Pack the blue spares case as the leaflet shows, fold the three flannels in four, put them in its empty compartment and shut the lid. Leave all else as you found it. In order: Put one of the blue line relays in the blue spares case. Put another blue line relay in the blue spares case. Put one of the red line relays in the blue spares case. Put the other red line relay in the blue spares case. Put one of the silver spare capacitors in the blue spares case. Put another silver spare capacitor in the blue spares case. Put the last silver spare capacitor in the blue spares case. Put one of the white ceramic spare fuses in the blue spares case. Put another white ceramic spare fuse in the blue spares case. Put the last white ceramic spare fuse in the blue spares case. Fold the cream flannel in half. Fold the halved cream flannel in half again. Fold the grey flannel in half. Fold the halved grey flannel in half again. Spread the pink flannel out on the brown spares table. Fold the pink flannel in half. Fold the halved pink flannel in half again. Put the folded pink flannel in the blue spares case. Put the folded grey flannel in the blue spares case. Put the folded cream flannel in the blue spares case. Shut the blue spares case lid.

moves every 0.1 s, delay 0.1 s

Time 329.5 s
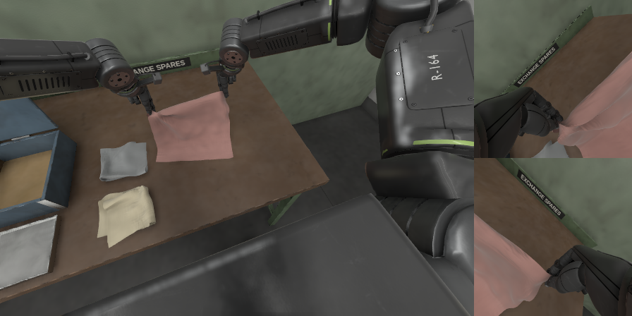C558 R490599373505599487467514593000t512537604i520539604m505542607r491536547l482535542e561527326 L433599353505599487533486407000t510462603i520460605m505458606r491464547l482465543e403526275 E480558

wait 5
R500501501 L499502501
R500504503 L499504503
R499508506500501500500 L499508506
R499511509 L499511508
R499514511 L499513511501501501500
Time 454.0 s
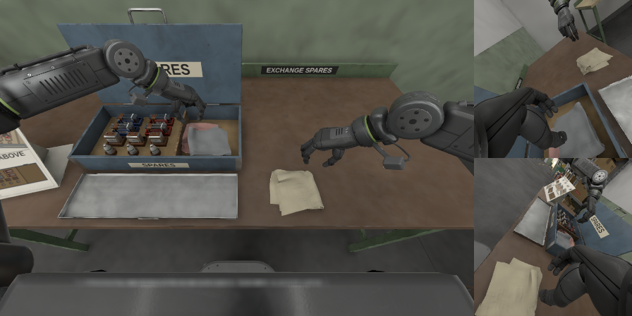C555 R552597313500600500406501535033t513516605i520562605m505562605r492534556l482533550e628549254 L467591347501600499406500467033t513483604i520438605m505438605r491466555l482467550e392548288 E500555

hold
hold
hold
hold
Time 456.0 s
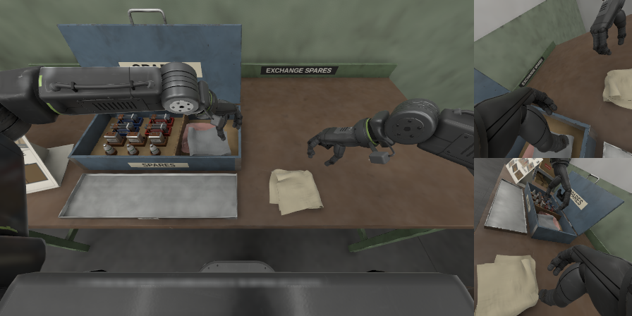C555 R558603321493599490428502570033t513516605i520562605m505562605r492534556l482533550e627551255 L498594336510599494444501417044t513489604i520432605m505432605r491466555l482467550e408543302 E500555

R503505507497515502500 L539509487497481496500
R501505507497515502500 L542512487497485496500
R500506508497514503500 L544515487497487496500
R498507509497514503500 L544517488497487496500e547514516
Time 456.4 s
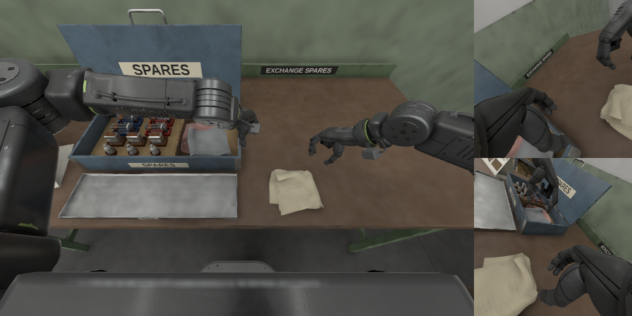C555 R559605323490599488440503580033t513516605i520562605m505562605r492534556l482533550e627551255 L509597333514599493461499408044t513489604i520432605m505432605r491466555l482467550e418545307 E500555

R498508508497514503500e498500508 L544518488497487495500e548510512
R497510507498514502500 L544518488497487495500e548503510
R498516504499511501500 L542521488497487495500e549504507
R498523501 L538523489497488495500
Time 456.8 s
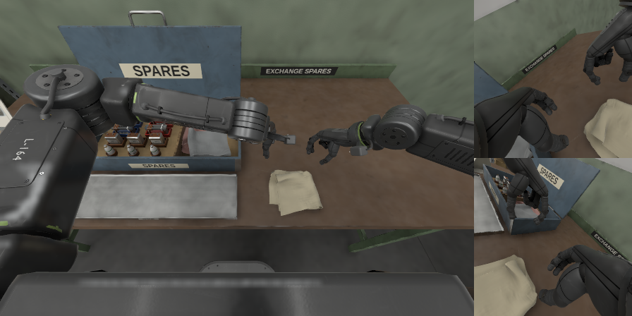C555 R558609327484598487455505589033t513516605i520562605m505562605r492534556l482533550e626551258 L526604328520598492476497403044t513489604i520432605m505432605r491466555l482467550e438549312 E500555

R499529500 L529532491498491496500
R499531499500501500500 L519539494
R499529499 L509540496
R498525499 L503537498e510523498
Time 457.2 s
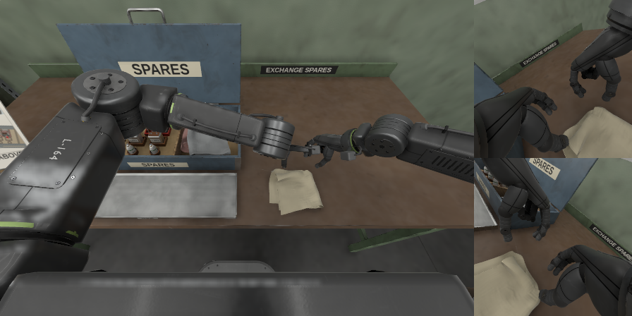C555 R558617327483598487458505591033t513516605i520562605m505562605r492534556l482533550e625553260 L536614326525597491486495401044t513489604i520432605m505432605r491466555l482467550e447556313 E500555

R499519499500500500500 L500529498500500500500e506517498
R499514499 L499522499e503510499
L499513499e502507499
R499504499 L499506499
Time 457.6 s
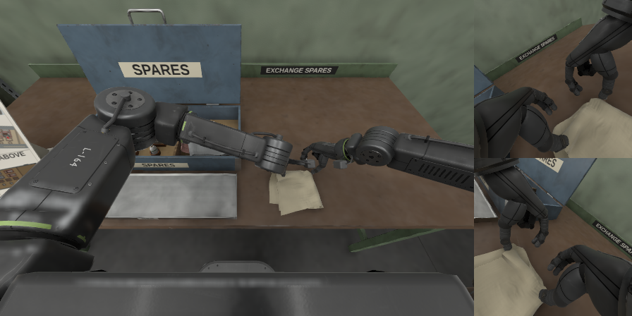C555 R558624327483598487458505591033t513516605i520562605m505562605r492534556l482533550e625555261 L537623326525596491486495401044t513489604i520432605m505432605r491466555l482467550e449561312 E500555

hold
R499500499
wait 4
L498499500
hold
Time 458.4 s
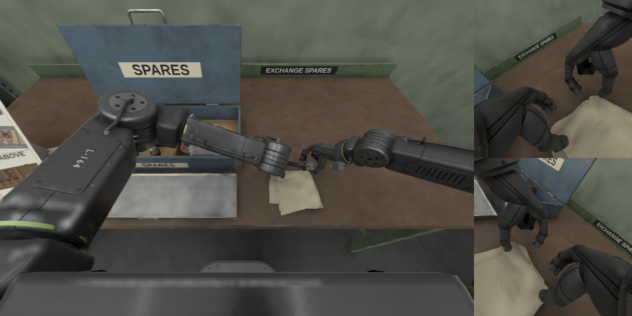C555 R558625327483598487458505591033t513516605i520562605m505562605r492534556l482533550e624555261 L536625326525597491486495401044t513489604i520432605m505432605r491466555l482467550e449561312 E500555

hold
L499499499
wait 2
R499501499 L500501499
R499503499 L500503499
R499506499 L500506498
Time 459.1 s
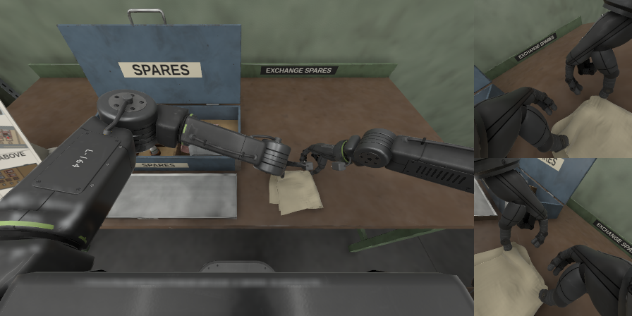C555 R558625327483598487458505591033t513516605i520562605m505562605r492534556l482533550e624555261 L536625326525596491486495401044t513489604i520432605m505432605r491466555l482467550e449562312 E500555

R499508499 L500509498
R499511499 L501511498
R499512499 L501512498
R500512499 L501511498
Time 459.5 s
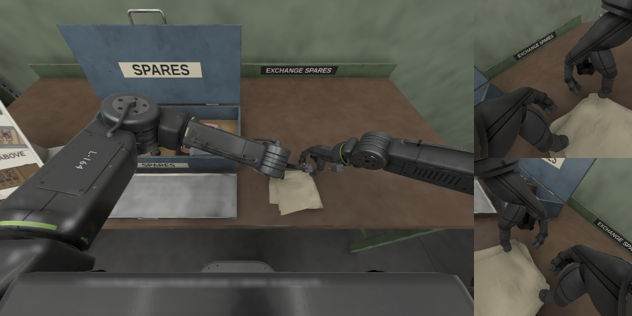C555 R558628327483598487458505591033t513516605i520562605m505562605r492534556l482533550e624556262 L537628326525597491486495401044t513489604i520432605m505432605r491466555l482467550e449563312 E500555

R500510499 L500510498
R499508499 L500508498
R499505499 L500506499
R499503499
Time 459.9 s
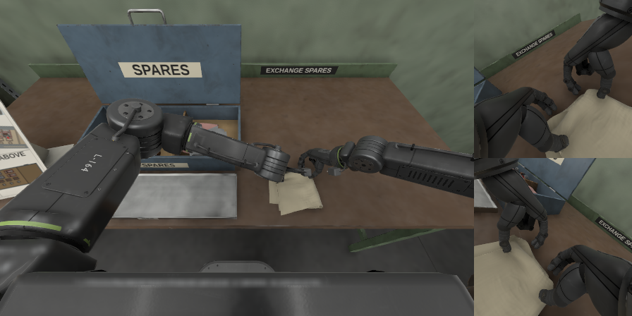C555 R558632327483598487458505591033t513516605i520562605m505562605r492534556l482533550e623557263 L537632325525596491486495401044t513489604i520432605m505432605r491466555l482467550e450566311 E500555

hold
L499500499
hold
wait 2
R499501499 L499500499
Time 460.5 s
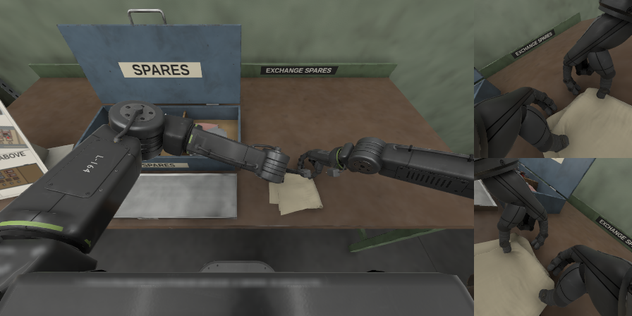C555 R558632327483598487458505591033t513516605i520562605m505562605r492534556l482533550e623557263 L537632325525596491486495401044t513489604i520432605m505432605r491466555l482467550e450567311 E500555

R498502499 L499501499
R498502498
R498502498
R499502498 L500500499
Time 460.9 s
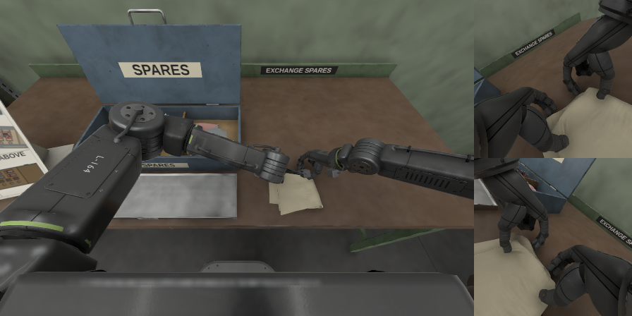C555 R558633327483598487458505591033t513516605i520562605m505562605r492534556l482533550e623558264 L537633325525596491486495401044t513489604i520432605m505432605r491466555l482467550e450567311 E500555

R499502499 L500501499
R499502499
R498502499
R498502499
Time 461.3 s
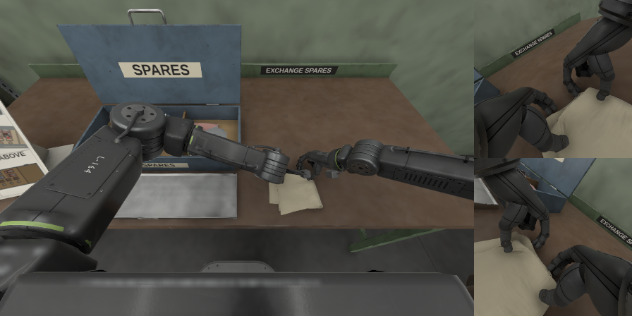C555 R558634327483598487458505591033t513516605i520562605m505562605r492534556l482533550e623558264 L538633325525597491486495401044t513489604i520432605m505432605r491466555l482467550e451567311 E500555

R499502499 L499500499
R499503498 L500501499
hold
Rm501501501
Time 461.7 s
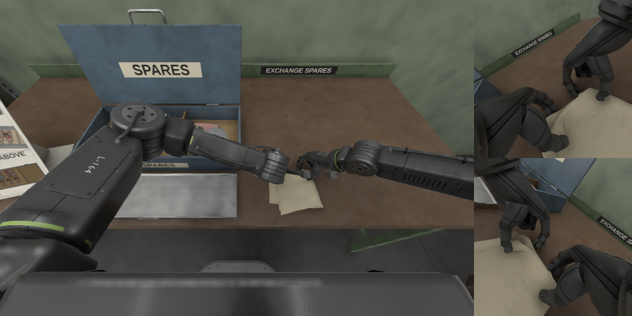C555 R558635327483598487458505591033t513516605i520562605m505562604r492534556l482533550e623558264 L538634325525596491486495401044t513489604i520432605m505432605r491466555l482467550e451567311 E500555

Rt499500500 L499500499
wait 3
Rm500502502 L500500499
L500501499
hold
R499502499
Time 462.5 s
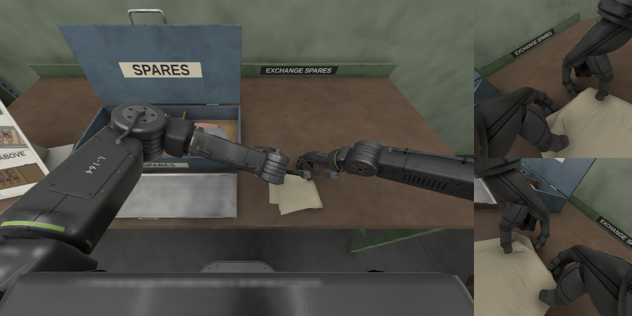C555 R558635327483598488458504591033t513516605i520562605m506561605r492534556l482533550e623558264 L538634325525596491486495401044t513489604i520432605m505432605r491466555l482467550e451568311 E500555

Lt499501500
Rm500503502 L499501499
R499501498
hold
Rm500504502
hold
Lm500500501
Rm500504502 Lt499500501
hold
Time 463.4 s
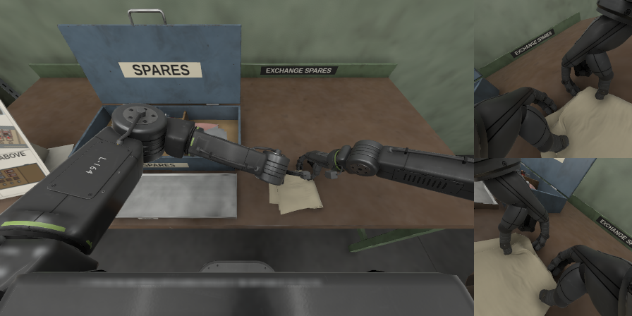C555 R558634327483598487458504591033t512516605i520562605m505562606r492534556l482533550e623558264 L538634325525597492486495401045t513489605i520432605m506432605r491466555l482467550e451568311 E500555

Rt500503500i500497500m500499501 Lt499497500i500503500m500502500
Rt500505500i500495500m500495500 Lt500496499i500505500m500505500
Rt500505500i500495500m500494500 Lt500496499
Rt500505500i500495500m500494500 Lt500495500i500505500m500505500
Rt500505500i500494500m500495500 L500501499i500504500m500505500
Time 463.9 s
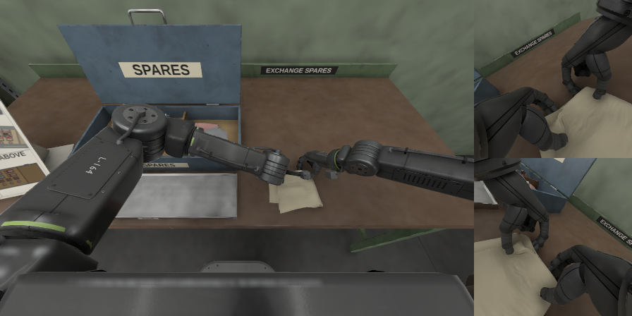C555 R558634327483598487458505591023t512521605i520557606m505556605r492534556l482533550e623558264 L538634325525597491486495401036t513486604i520437605m506437605r491466555l482467550e451568311 E500555

Rt500505500i500494500m500495500 Lt500496500i500504500m500505500
R500502499t500505500i500494500m500495500 Lt500495500i500504500m500505500
Rt500505500i500493500m500495500 Li500504500m500505500
Rt500506499i500493499m500495500 Lt500495500i500504500m500505500
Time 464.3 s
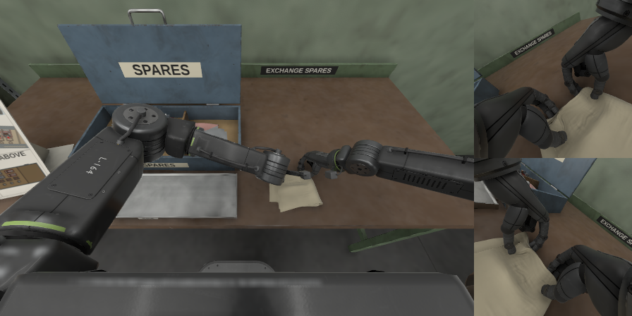C555 R558635327483598487458505591015t513524605i520552606m505551605r492534556l482533550e623558264 L538634325525597491485495401028t513482605i520441605m506442605r491466555l482467550e451568311 E500555

Rt500507499i499492499m500495500 Lt499495500i500504500m500505500
R499502498t500507499i499492499m500495500 L499502500t499494500i500504500m499505500
Rt500502499i499493499m500495500 Lt499494500i500505500m499505500
Ri499492498m500495500 L499502499t499493499i500505500m499506500
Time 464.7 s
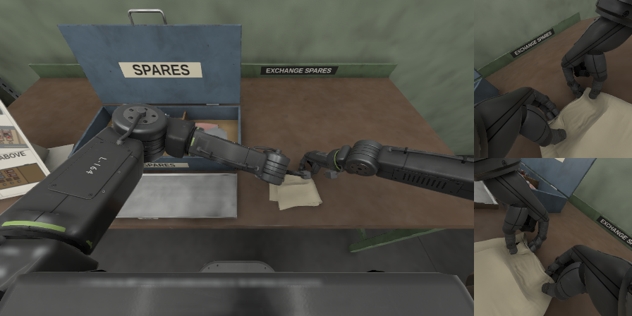C555 R558635327483598487458505591006t513527605i521546606m505546605r492534556l482533550e623558264 L538634325525596491485495401021t513480605i520446605m505446606r491466555l482467550e451568311 E500555

Ri499492498m500495500 Li500505500m500506500
R500502499m500495500 L499502499t499497499i500506500m500506499
Rm500495500 Li500506499m500507499
Rt500511498i498496499m499496498r500500499 L499501498i500507499m500507499
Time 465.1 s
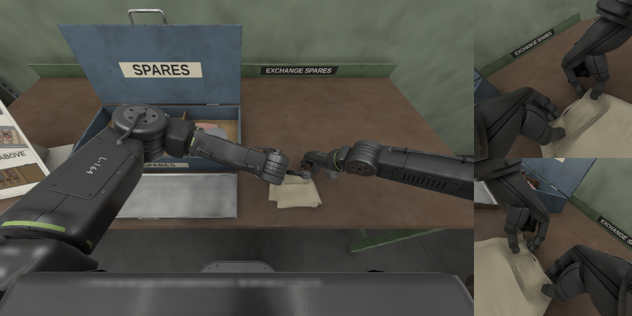C555 R558634327483598487458505591003t513525605i521541605m506541606r492534556l482533550e623558264 L538634326525596492485495401015t513478605i520451606m506449606r491466555l482467550e451568311 E500555

Rt501520494i497492497m499493495r500500497l501500498 Li500507500
Rt502526490i496489495m498490493 Lm500507499
Rt502526490 L499502499i499507499m499507499
Rr500500498l500500498 Li499507498m499507499
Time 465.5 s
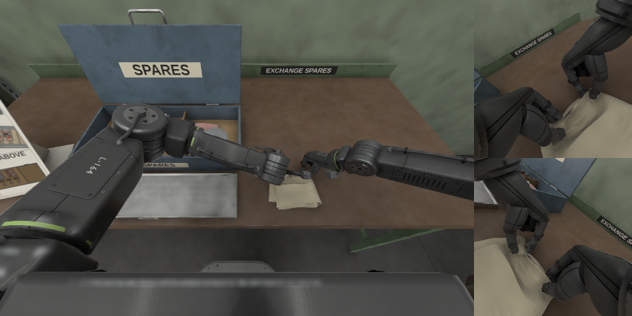C555 R557634327483598487458505591001t512527605i517541605m506540604r492534553l482533548e623558265 L538634325525596491485495401011t513478605i521455606m506453606r491466555l482467550e451568311 E500555

Ri500487494r500500498 Lm499508499
Rr500500498l500500498 L499502499i499503499m500506499
Rr500500498l501501498 Lt501487497i498505498m499506496r500500499
Rm498491495r500500498 Lt501478494i496508496m499509494r500500497l501500498
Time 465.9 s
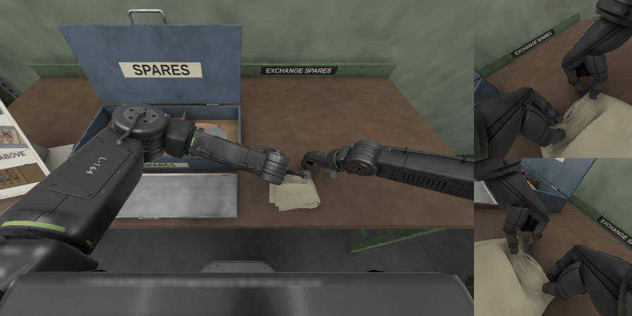C555 R558635327483598487458505591000t513527605i518541605m506539604r492534551l482533546e623558265 L538634325525596491486495401007t513479605i520461605m506458606r491466555l482467550e451568311 E500555

Rr500500498l500501498 L499501499t502473491i495511495m498512493
Rr500501498 Lm498511494
Rm499491495 L499502499r500500498l501500498
Rl500501499 Lt502477491m497512494r500500498
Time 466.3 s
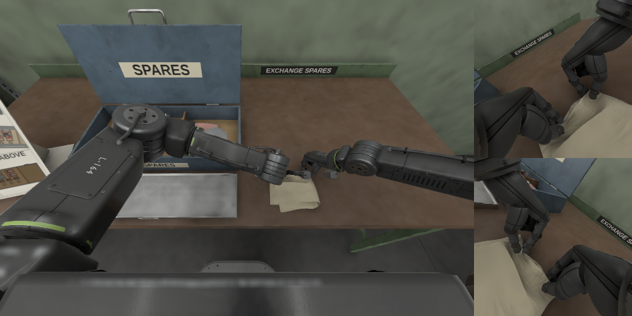C555 R558635327483598487458505591000t513527605i518541605m505539604r492535548l482535543e623558265 L538634325525596491486495401001t513474604i521462604m506459605r492467551l483467547e451568311 E500555

Rr499501499 Lt502476491r500500498l500500498
L499501499r500500498l500500498
Lr500500498
Rr500501499 Lt502475491m497512493r500499498l500499498
L499502499r500499498
hold
Lr500499499l500499499
Lt502475490r500499499
Lm497513493
Lr500499499l500499499
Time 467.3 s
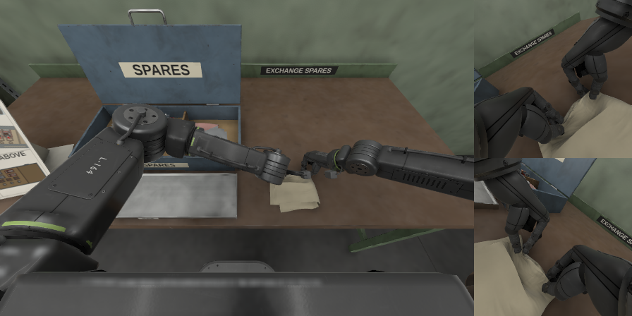C555 R558635327483598487458505591000t513527605i518541605m505539604r492536547l482535543e623558265 L538634325525596491485495401000t513474605i521462604m507459606r492465548l482466543e451568311 E500555

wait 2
R500499499 L498500499
R500497499 L498497499
R500493499 L498493499
R500489499 L498490499
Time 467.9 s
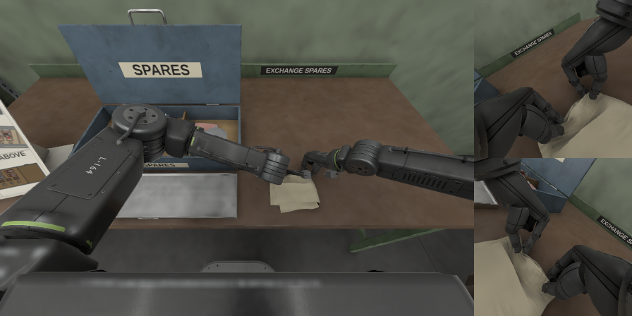C555 R558634327483598487458505591000t513527605i518541605m505539604r492536547l482535543e623558264 L538634325525596491485495401000t513474605i521462604m505460606r492464547l482465542e451568311 E500555

R500484498t502522492i498489495m499492496 L498486499t502478492i495508496m499511493
R499482498t501516495i499493497m500495498 L498484498t501485496i497505498m499508496
R499481499t501514496i500494497m500496498 L498482499t501487496i497504498m500507496
R499482499m499496498 L498482500
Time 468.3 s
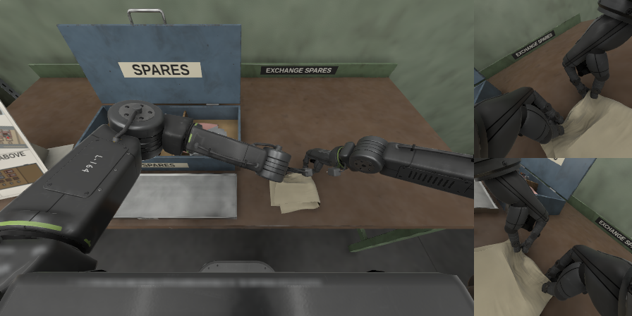C555 R558629327483598487458505591000t513527605i519540605m506539605r492536547l482535543e624557262 L538629325525596491485495401000t512474605i521463604m504460606r492464547l482465542e450565312 E500555

R500482499 L498482500
R500482499 L498483499e498488502
R500483499 L498484499
R499485499 L498486499
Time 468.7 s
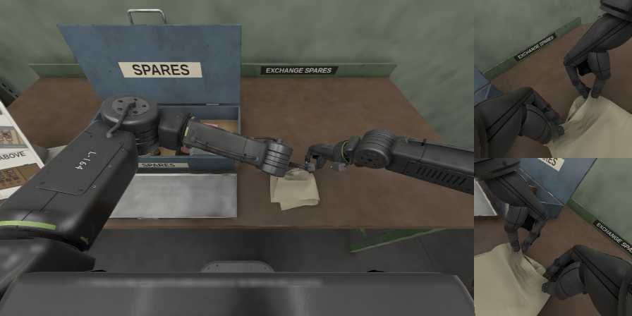C555 R558624327483598487458505591000t513527605i521540604m506539605r492536547l482535543e625555261 L537624325525596491486495401000t513475605i520463604m507461606r492464547l482465542e449563312 E500555

R499489499 L499489499
R499492499 L499492500
L499495500
hold
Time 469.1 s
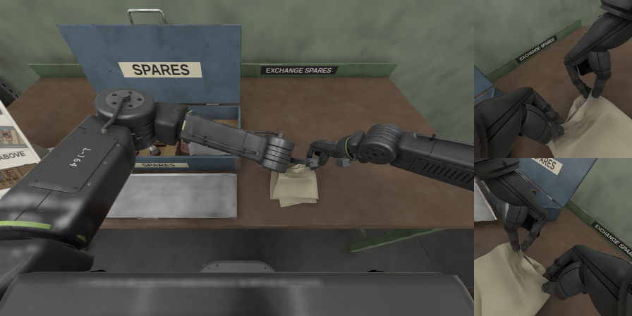C555 R558620327483598487458505591000t513527605i521540604m506539605r492536547l482535543e625554259 L537620325525597491486495401000t513475605i520463604m507461606r492464547l482465542e449560312 E500555

hold
hold
hold
R499495498 L499496498
R499490497 L498491497
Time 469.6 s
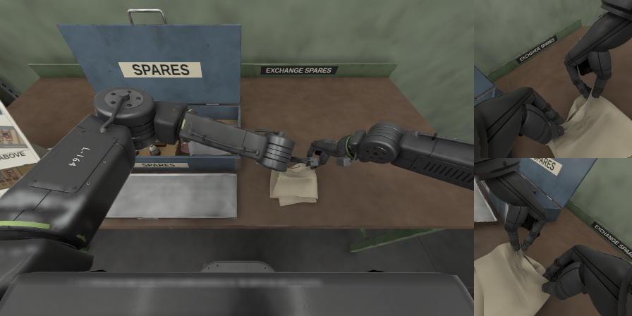C555 R558620327483598487458505591000t513527605i521540604m506539605r492536547l482535543e625554259 L537620325525596491486495401000t513475605i520463604m507461606r492464547l482465542e449560312 E500555

R499483496 L498484496
R498479495 L497479494e499487501
R497474493 L497474494e499475502
R497471493e502493493 L497471493e500466500
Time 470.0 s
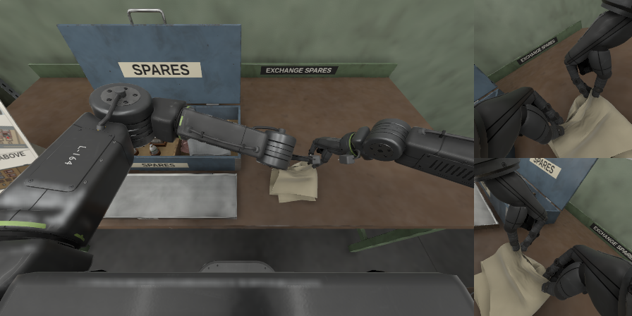C555 R558616326483598487458505591000t513527605i521540604m506539605r492536547l482535543e626553258 L537616325525596491485495401000t512475605i520463604m507461606r492464547l482465542e448558313 E500555

R496469492 L496469493e499461500
R495469493t501516495i497493498m499494497 L494468493e500460498
R491470493t500514496i497494498m499495498 L490470493e495465497
R487471494 L487471494
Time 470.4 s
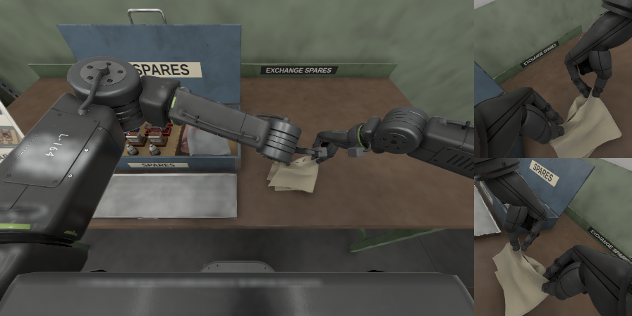C555 R557605324483598487458505591000t514527605i521539605m506539605r492536547l482535543e626551255 L536605322525597492486495401000t512475605i520463604m507461606r492464547l482465542e447543313 E500555

R482473494t500515496m498495498 L483474495
R479476495t501517495i497494497m499494497 L480476495e482476495
R476478495t501519494i497493497m499493496 L476479496e480472493
R475480496t501521492i497492496m498492495 L474480496e477474492
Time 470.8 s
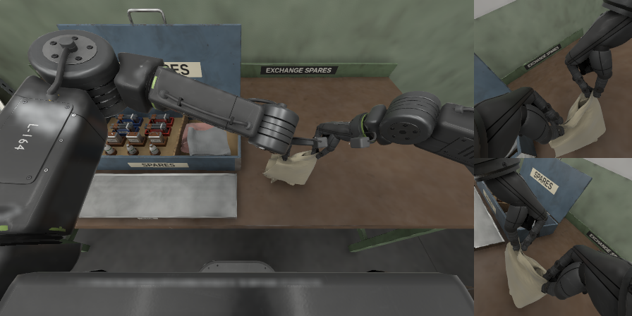C555 R552597322483598487458505591000t513527606i520539605m506539605r492536547l482535543e626549257 L531597321525596492486495401000t512474605i520463604m507461606r492464547l482465542e443538312 E500555

R473483496t500516495i498494497m498495497 L472483496e473483493
R471485497i497495498 L471486496e471489493
R469489498t501518494i496494497m498493496 L470489497e470493493
R468493498t501517495m499494497 L469493498e469495492
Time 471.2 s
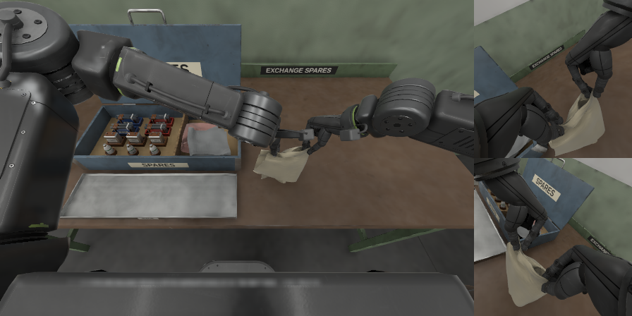C555 R544592321483598487458505591000t513527605i521539605m505539605r492536547l482535543e624547263 L523592320525596492486495401000t512474605i520463604m507461606r492464547l482465542e435531309 E500555

R468496498t501516495i497494497 L468495499
R468498499 L467498499
R467499499 L467499499
R467499499 L467500499
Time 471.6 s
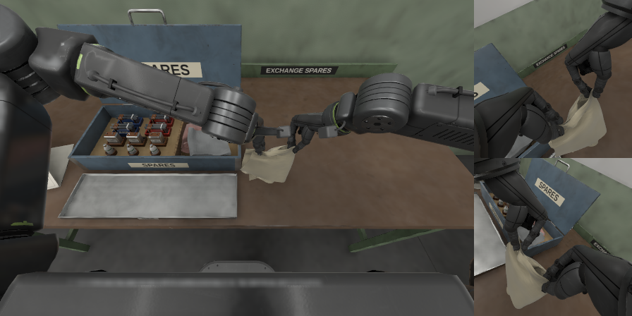C555 R534590321484598487458505591000t513527605i520540605m506539605r492536547l482535543e619545272 L513590320525596491486495401000t512474605i520463604m507461606r492464547l482465542e424529306 E500555

R467499499 L468500499
R468499499 L468500499
R468499499 L468499499e468500483
R468499499e475493527 L468499499
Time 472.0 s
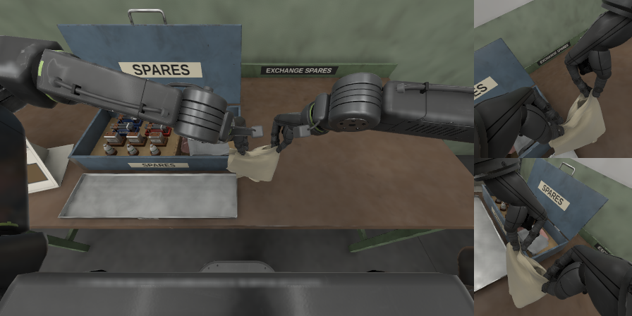C555 R524590321484598487458505591000t513527605i520540605m506539605r492536547l482535543e613543282 L503590320525596491486495401000t512474605i520462604m507461606r492464547l482465542e414531302 E500555

R468499499 L468499499
R468500499 L468499499
R468500499 L468500499
R468500499 L468500499e469512478
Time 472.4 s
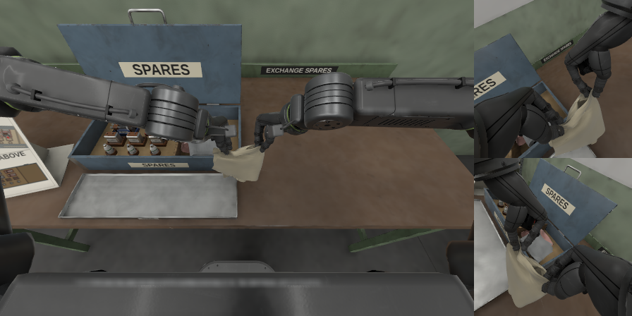C555 R513590321484598487458505591000t513527605i520540605m506539605r492536547l482535543e605541291 L492590320525596491485495401000t512474605i520462604m507461606r492464547l482465542e403531296 E500555

R468499499 L468500499
R468499499 L468500499
R468499499 L468500499
R469499499 L469499499
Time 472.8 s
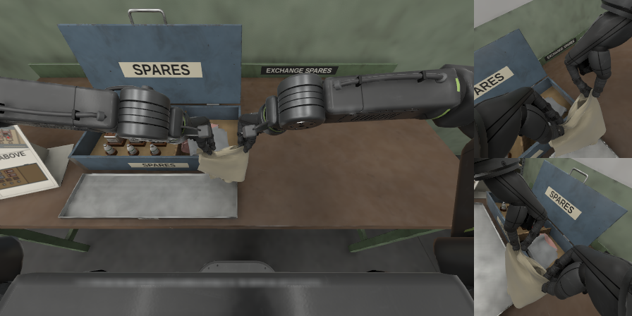C555 R503590321484598487458505591000t513527605i520540605m506539605r492536547l482535543e596540298 L482590320525596491486495401000t512474605i520462604m507461606r492464547l482465542e393535288 E500555

R472500498e473498515 L472499499
R476500499e476496512 L476499499
R482500499 L482500499
R487499499 L487500499
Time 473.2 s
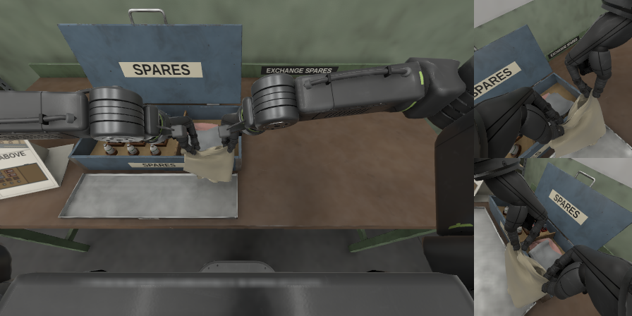C555 R493590321484598487458505591000t513527605i520540605m506539605r492536547l482535543e587540304 L472590320525596491485495401000t512474605i520462604m507461606r492464547l482465542e385538279 E500555

R493499499 L492500499
R497499499
hold
hold
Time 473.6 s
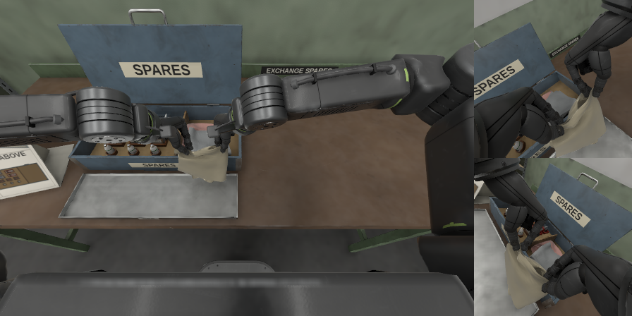C555 R490590321484598487458505591000t513527605i520540605m506539605r492536547l482535543e583539306 L468590320525596491485495401000t513474605i520462604m507461606r492464547l482465542e383539276 E500555

hold
hold
hold
R502499499 L502499498
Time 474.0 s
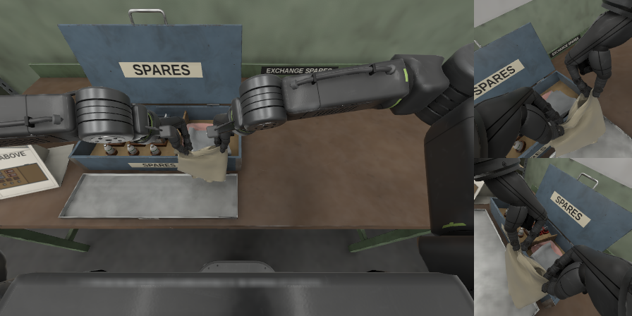C555 R490590321483598487458505591000t513527605i520540605m506539605r492536547l482535543e583539306 L468590320525596491486495401000t513474605i520462604m507461606r492464547l482465542e383539276 E500555

hold
hold
hold
R501500499 L501500499
hold
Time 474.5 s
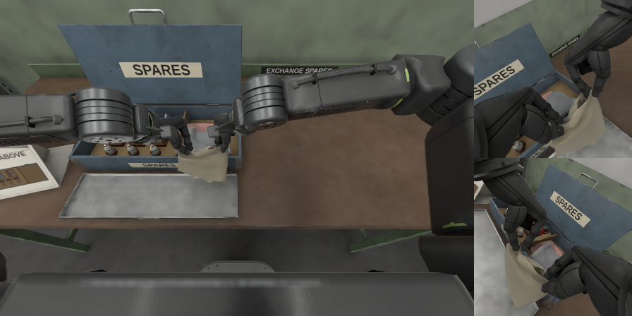C555 R490590321483598487458505591000t513527605i520540605m506539605r492536547l482535543e583539305 L469590320525596491485495401000t513474605i520462604m507461606r492464547l482465542e383539276 E500555

hold
R501502500 L501502501
R501504502 L501504502
R502508505 L502508505
R503511507 L502510507
R503513510 L503512510
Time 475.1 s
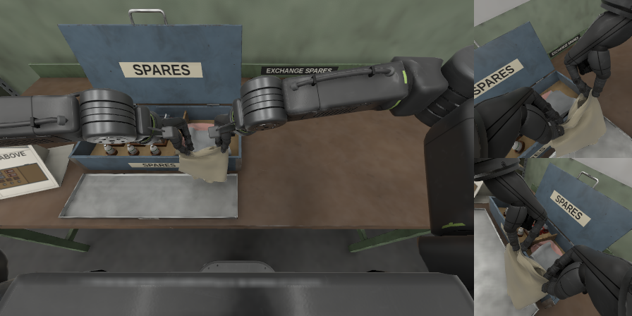C555 R490592323483598487458505591000t513527605i520540605m506539605r492536547l482535543e583541306 L469592321525596491486495401000t512474605i520462604m507461606r492464547l482465542e383540277 E500555

R503514512 L503513512
R503513515 L503513514
R503511516 L502511516
R503508518 L502509518e507501510
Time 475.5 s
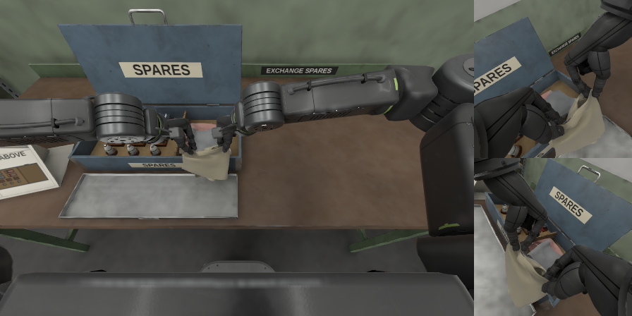C555 R491596326483598487458505591000t513527605i520540605m506539605r492536547l482535543e584543306 L470596325525596491486495401000t512474605i520462604m507461606r492464547l482465542e385541279 E500555

R502506519 L502506519e508498510
R502505520 L502505519
R502505520 L502504519
R501506519499500500500 L501506519500500500500
